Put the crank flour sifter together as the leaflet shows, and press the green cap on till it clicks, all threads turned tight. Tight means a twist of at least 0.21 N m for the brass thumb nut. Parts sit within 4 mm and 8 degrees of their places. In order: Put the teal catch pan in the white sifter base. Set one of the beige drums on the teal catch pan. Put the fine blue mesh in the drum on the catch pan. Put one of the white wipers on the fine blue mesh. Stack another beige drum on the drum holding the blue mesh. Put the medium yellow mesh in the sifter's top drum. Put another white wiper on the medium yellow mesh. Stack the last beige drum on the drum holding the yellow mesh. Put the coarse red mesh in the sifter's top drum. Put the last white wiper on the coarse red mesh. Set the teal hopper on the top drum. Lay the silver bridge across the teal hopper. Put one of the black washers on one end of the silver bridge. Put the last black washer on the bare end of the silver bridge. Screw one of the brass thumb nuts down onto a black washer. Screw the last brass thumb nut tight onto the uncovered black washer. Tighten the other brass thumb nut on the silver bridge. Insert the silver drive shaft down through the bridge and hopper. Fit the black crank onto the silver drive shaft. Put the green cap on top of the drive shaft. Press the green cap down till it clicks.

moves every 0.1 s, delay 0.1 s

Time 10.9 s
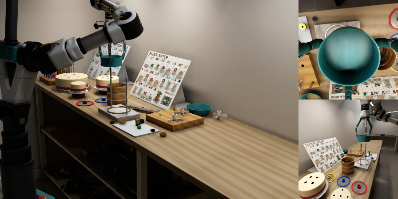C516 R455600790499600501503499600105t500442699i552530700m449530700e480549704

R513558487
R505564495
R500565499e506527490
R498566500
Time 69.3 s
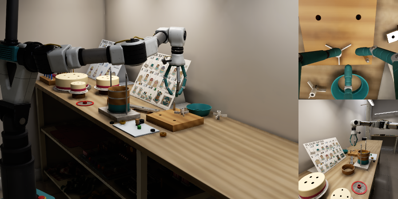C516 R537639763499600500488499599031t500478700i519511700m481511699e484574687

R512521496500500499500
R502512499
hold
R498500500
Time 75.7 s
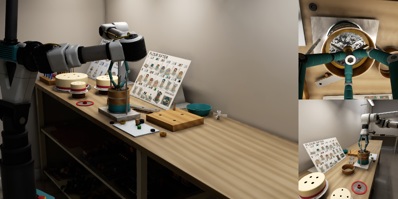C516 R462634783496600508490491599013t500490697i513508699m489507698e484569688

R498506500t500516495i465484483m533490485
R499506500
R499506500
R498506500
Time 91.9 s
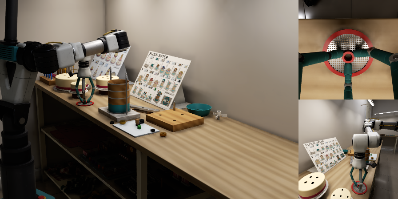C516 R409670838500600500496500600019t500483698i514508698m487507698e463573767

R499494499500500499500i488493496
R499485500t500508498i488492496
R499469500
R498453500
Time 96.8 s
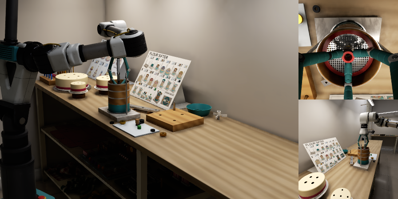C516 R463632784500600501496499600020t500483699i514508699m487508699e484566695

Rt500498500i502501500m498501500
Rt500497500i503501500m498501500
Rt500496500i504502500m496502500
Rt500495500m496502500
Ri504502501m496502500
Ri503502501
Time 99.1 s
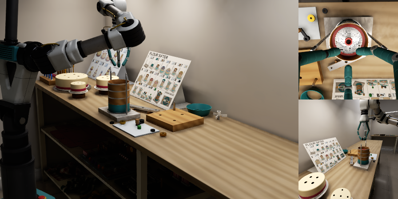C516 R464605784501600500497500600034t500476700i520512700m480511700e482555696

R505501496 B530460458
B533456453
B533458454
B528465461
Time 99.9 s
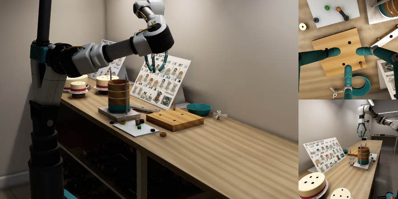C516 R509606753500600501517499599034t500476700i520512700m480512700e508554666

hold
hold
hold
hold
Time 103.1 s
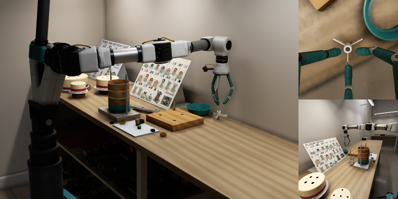C516 R591651766499600500548501588032t500478700i519511700m481511700e512578716

hold
hold
hold
R495503499
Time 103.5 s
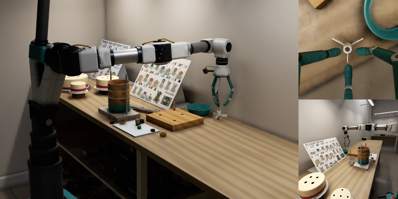C516 R591652766500600500548500588032t500478700i519511700m481511700e512578716

R494509498501500500500
R494518498
R495524498
R496524499
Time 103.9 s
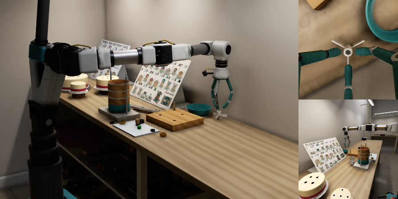C516 R590656766500600500548500588032t500478700i519511700m481511700e513580713

R496519499
R497510499
hold
hold
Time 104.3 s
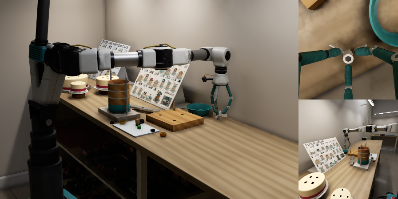C516 R590663765500600500548500588032t500478700i519511700m481511700e513583712

Rt500503500i497499500m502498500
Rt500508500i492496500m507495500
Rt500501500i498499500m502499500
Rt500508498i490494497m510494497
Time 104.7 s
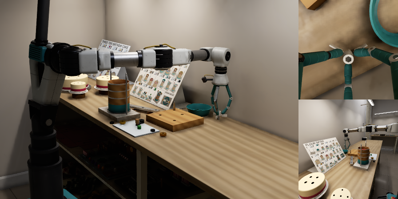C516 R590663765500600501548500588021t500483700i515509700m485508700e513584712

Rt500503500i498498500m502499500
Rt500500501i501500501m499501501
Rt500507497i490494496m510494496
Rt500517493i477487490m522487490
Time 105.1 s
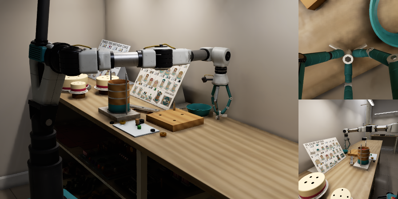C516 R590663765500600501548500588019t500484700i513508700m486508700e513584712

R497498500t500523490i470483484m529483485
R497492500i472483485m528483486
R495484500i475483487
R484474501500499500500t500514495i484488493m518486492e503486486
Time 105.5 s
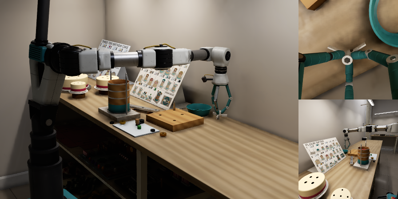C516 R590662766500600500548500588012t500486698i509507698m490508698e513584712

R470467503500497500500i485489493m517485492e504480468
R453467505500495500500e505478457
R441470507500493500500i484489493m517486492
R433474508500492500500t500516494i482488492m518485491
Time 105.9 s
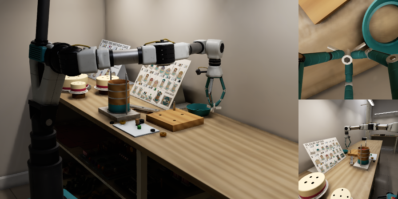C516 R580652767500600500544499590013t500485698i510506698m489508698e515577702

R431475509500492501500t500519493i479487490m521483489
R431475509500492501500t500521492i477485488m524481487
R431475510500492501500t500522492i476484488m525480487e498488481
R431475510500491501500e497486484
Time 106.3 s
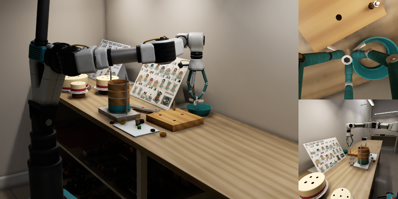C516 R558644770501600501536499593013t500485698i509506698m489507698e515572688

R431475510500491501500
R431475509500492501500
R432475509500492501500
R432475509500492501500t500516495i485489493m516484492
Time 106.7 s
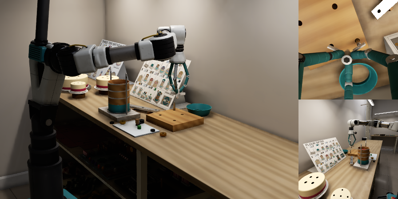C516 R535636773501600501526499596012t500485698i509506698m489507698e513567683

R432475510500492501500i484488492m517484491e497484504
R431475510499492501500t500516495i486489493m516484492e497482508
R432475509499492501500t500518494i484489493m517484492
R432475509500492501500t500516494i486490493m516485492
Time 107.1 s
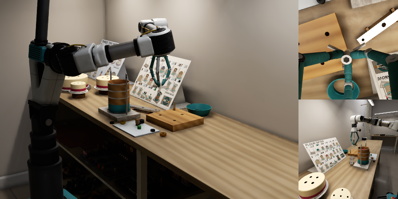C516 R512628777501600501517499599013t500484698i509505698m489506698e512562684

R432475509500492501500t500518494i484488493m517484492
R432475509500492501500t500516494i486489493m516485492
R432475510500492500500
R432476510500492500500e491476526
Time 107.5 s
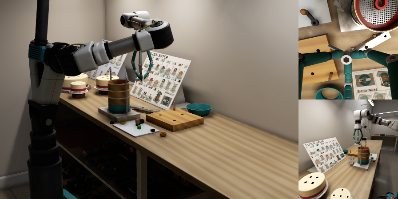C516 R489620780500600501508499600013t500484698i509505698m488506698e511556690

R433478509500492501500
R439491508499492501500m516484492
R449505507499494501500
R467516504500496501500
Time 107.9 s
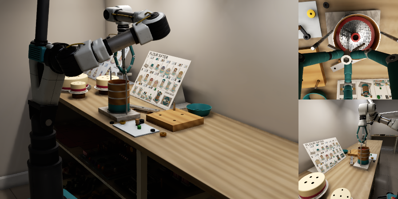C516 R468614783501600500498500600013t500484698i509505698m488506698e508548700

R483518502
R494513500t500517494i487489494m516485492
hold
hold
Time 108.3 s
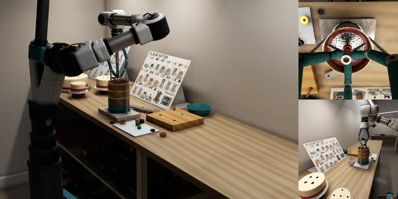C516 R461620784500600501496499600013t500484698i509505698m488506698e508549705

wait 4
R499500499
Rt499518494i488489494m515484492
hold
R499499500
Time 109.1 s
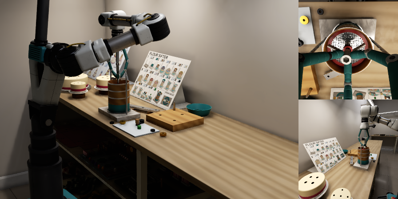C516 R462620783500600501496499600013t500484698i509505698m488506698e508550704

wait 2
R498499501499500499500
R498501502498502498500i489489495
R497502503498503497500
R497504503498504496500
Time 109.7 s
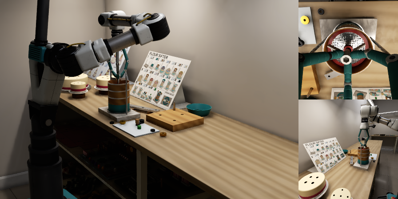C516 R462620784501600499497501600014t500484698i509505698m488506698e508549705

R497505503498504496500
R498506502498503497500
R498506502t499519493
R499506501
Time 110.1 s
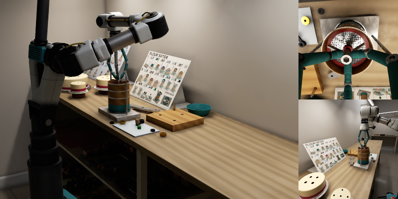C516 R462622784505600497501503600014t500484698i510505698m488506698e507548709

R498506500
R498507500
R498507500
R499507500
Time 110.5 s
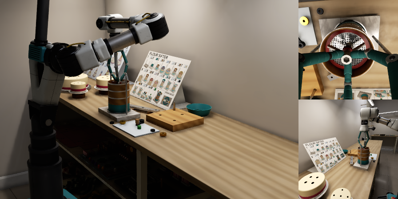C516 R462625784505600497501503600014t500484698i510505698m488506698e507549710

R499506500e501502499
R499506500
R498506500
hold
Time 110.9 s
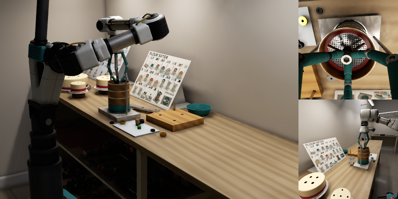C516 R462627784505600497501503600014t500484698i510505698m488506698e507550710

hold
Rt499520493m516483492
Rt499522492i486487493m519481490
Rt499519493i490489495m515483492
Rt499520493i489489495m516483492
R499500500t499513496i492493497m511488495
Rt500503499i498498499m503497499
Rt500499500i501500500m499500500
Rt500499500i501501500m499501500
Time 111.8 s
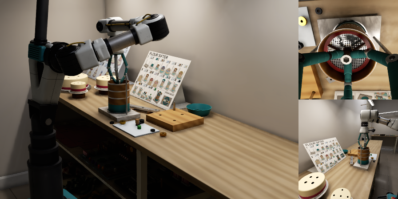C516 R462628784505600497501503600015t500483698i510505698m488506699e507550710

Rt500499500i501501500m499501500
Rt500498500i502501500m498501500
Rt500494500i508504500m493504500
Rt500493501i509505501
Rt500496501i508505501
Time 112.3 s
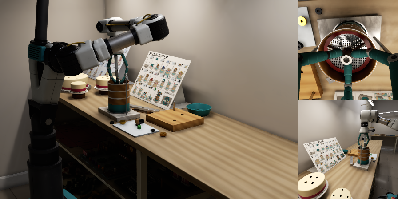C516 R462629784505600497501503600024t500479698i514507698m484509699e507551710

Rt500500501i505504502
R499497501t500501500i504503501
R499491501i504503501m499501501
R499482501
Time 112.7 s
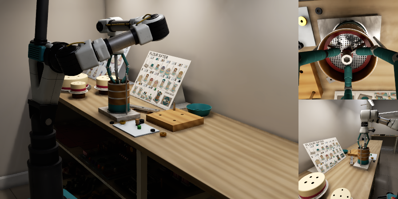C516 R462628784505600497501503600035t500476700i521512699m480511699e507550710

R500466500i499500500
R506454500t500495500i502501500m496502500
R522451501t500489500i506503500m491505500
R538459502500499500500t500485500i511506500m487507500
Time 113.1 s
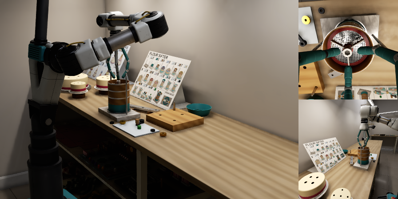C516 R463619785505600497501503600039t500475699i523514700m478513700e506547709

R553480503t500484500i514508500m486508500e506506477
R561500503500499501500t500484500i515509500m485509500e509515478
R564516503t500484500i515509500m485509500
R565522503501499500500t500484500i515509500m485509500
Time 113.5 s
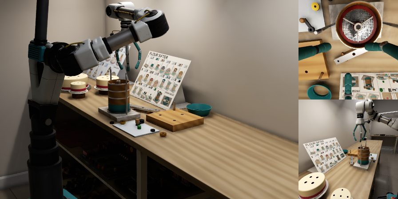C516 R478610785504600497500503600078t500454699i539523700m461522700e507547702

R564525503t500483500i515508499m485508499
R564526503501499500500t500483500i515508499m485508499
R564526503t500483500i515508500m485509500
R564526503i510506500m490506500e506521498
